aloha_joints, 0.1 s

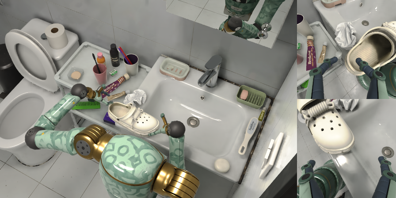R joints 12 -3 -28 127 21 -104 70, 319 42 891, 27 51 -82, 86 -50 -3, 83, tips 0 -59 90, 0 58 91. L joints -28 60 29 118 -93 57 -123, 338 311 908, 54 -43 -73, -63 -78 0, 32, tips 0 22 97, 0 -21 97. Torso joints 374. Camera -306 -256 2164, 48 27 -83, 47 -88 -2
[-0.487, 1.052, 0.500, 2.061, -1.632, 0.999, -2.142, 0.38, 0.000, 0.022, 0.097, 0.000, -0.021, 0.097, 0.214, -0.044, -0.487, 2.213, 0.363, -1.808, 1.217, 1.00, 0.000, -0.059, 0.090, 0.000, 0.058, 0.091, 0.374]

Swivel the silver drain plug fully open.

[-0.507, 1.042, 0.563, 2.031, -1.586, 1.041, -2.194, 0.43, 0.000, 0.024, 0.097, 0.000, -0.023, 0.097, 0.252, -0.053, -0.380, 2.153, 0.389, -1.815, 1.250, 1.00, 0.000, -0.055, 0.093, 0.000, 0.054, 0.094, 0.374]
